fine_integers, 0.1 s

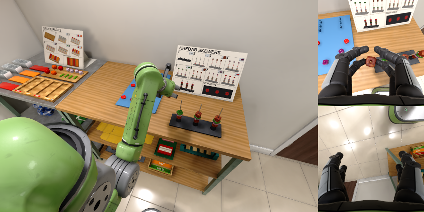R 369 -438 759, 0 0 -100, 0 100 0, 126, tips 18 -74 147, 18 74 147, -18 74 147, -18 -74 147. L 576 234 1070, 71 -1 -70, -3 -100 -1, 10, tips 18 14 145, 18 -13 144, -18 -19 146, -18 19 146. Base. Head 29 46. Camera 103 38 1488, 61 33 -72, 48 -88 0
36887,-43818,75933,-4,-31396,-17,12610,1842,-7384,14667,1842,7369,14671,-1842,7370,14671,-1842,-7366,14673,57648,23380,106980,28974,-479,12131,1028,1844,1377,14453,1842,-1251,14405,-1842,-1853,14635,-1842,1866,14606,0,0,0,4980,8006

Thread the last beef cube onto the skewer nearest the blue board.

36892,-43814,75932,-3,-31397,-9,12610,1842,-7381,14668,1842,7362,14674,-1842,7362,14674,-1842,-7362,14674,55980,18751,107321,28589,-1528,11905,1033,1844,1358,14445,1842,-1228,14357,-1842,-1137,14421,-1842,1226,14400,3,19,2,4958,8005
